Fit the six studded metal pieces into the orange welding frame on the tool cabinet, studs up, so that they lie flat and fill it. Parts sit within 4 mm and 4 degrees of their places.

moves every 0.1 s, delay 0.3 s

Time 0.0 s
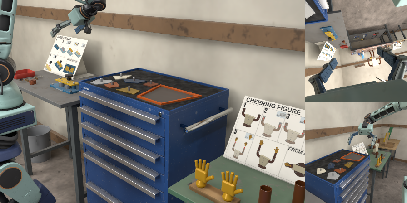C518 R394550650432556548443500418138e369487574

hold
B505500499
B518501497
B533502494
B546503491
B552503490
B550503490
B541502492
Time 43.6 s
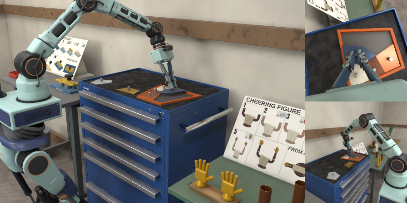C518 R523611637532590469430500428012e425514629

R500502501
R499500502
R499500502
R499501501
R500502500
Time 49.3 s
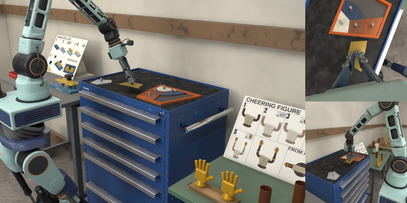C518 R477605649540591496490500400012e391489610

R552498477501473499500e537509476
R551499477500473499500e541514472
R551499477500473498500
R548498479500475498500
R544499481500477499500
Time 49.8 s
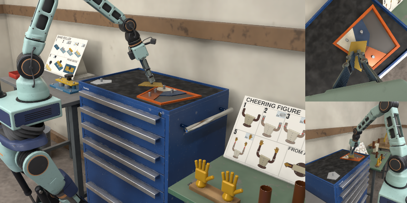C518 R500603639537592514532501405012e405492602

R538501484500480499500
R532503486501483499500
R525506489501487498500
R519509491500490499500
R513510494500493499500
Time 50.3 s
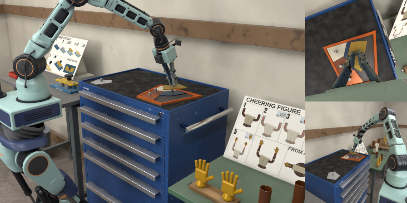C518 R527604627527592530573501432012e431508586

R509508496500495499500
R505506498
R502504499
R500503500
R500502500
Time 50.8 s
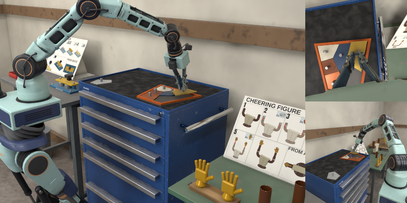C518 R536608623523591534583500444012e439516583

hold
R499500500
R499499500500499500500
hold
hold
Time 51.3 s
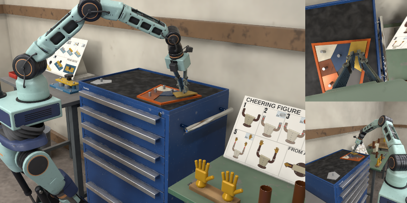C518 R536610623523591534583500444012e439517583

R499500499
R499502498
R499503498501500501500
R500504499
R500504500500500500500
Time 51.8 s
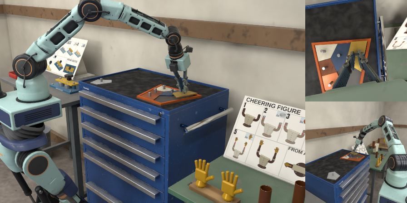C518 R536610623522591534583500445012e439517582

R500503500
R500502500
hold
R500501500
R499501500
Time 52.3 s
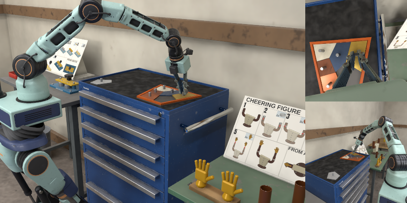C518 R536613623522591534583501444012e440518582

hold
hold
R500501500500500500510
hold
hold
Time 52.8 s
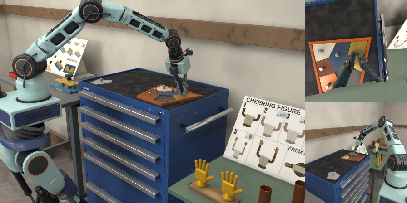C518 R536614623522591534583501445012e440518582

hold
hold
hold
R500496500
R500490500
